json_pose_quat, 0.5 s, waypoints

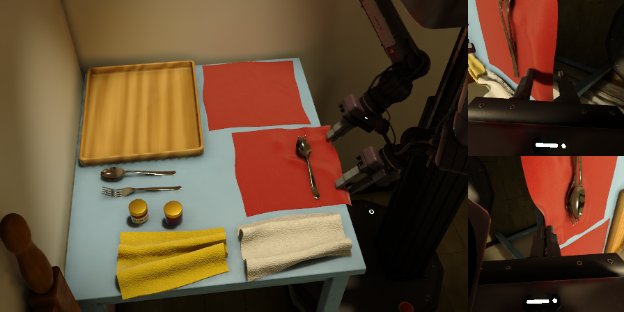R 170 -84 21, 64 0 -77, 77 0 64, 2. L 171 72 -1, 71 0 -71, -71 0 -71, 38. Base. Camera 546 841 1039, -8 -65 -75, -99 12 0
{"right": {"position": [0.170, -0.084, 0.021], "rotation": [0.241, 0.665, 0.664, 0.243], "gripper": 0.002}, "left": {"position": [0.171, 0.072, -0.001], "rotation": [0.271, -0.652, 0.654, -0.270], "gripper": 0.038}, "base": [0.000, 0.000, 0.000]}

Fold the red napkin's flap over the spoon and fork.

{"right": {"gripper": 0.004}, "left": {"position": [0.182, 0.073, 0.007]}}
